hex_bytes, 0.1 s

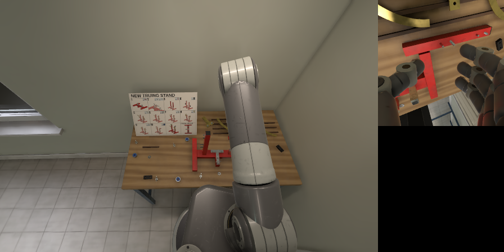R 325 846 565, 32 92 -21, 93 -35 -13, 52, tips 0 -39 176, 30 37 178, 0 37 178, -30 37 178. Base. Camera 981, 0 83 55, 100 0 0

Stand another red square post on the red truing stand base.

8398958968B07EAA02A80800800800800800800800800800800800800800800800
